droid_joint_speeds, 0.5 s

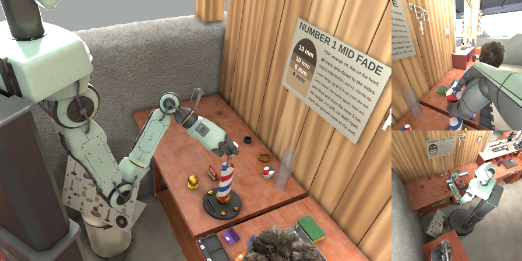R joints 14 6 134 -55 -102 84, 462 -289 1081, 48 -42 -77, -49 -86 17, 26, tips 21 25 149, 20 85 150, 8 55 76, -13 52 68. Torso joints 673. Base. Camera -323 -575 1836, 68 37 -64, 51 -86 5

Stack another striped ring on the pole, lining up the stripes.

[0.00, -0.12, -0.11, 0.03, 0.13, 0.19, 0.91, 0.000, 0.000, 0.000, 0.000, 0.000, 0.000, 0.000, 0.000, 0.000, 0.000, 0.000, 0.000, 0.000, 0.000, 0.000, 0.000]
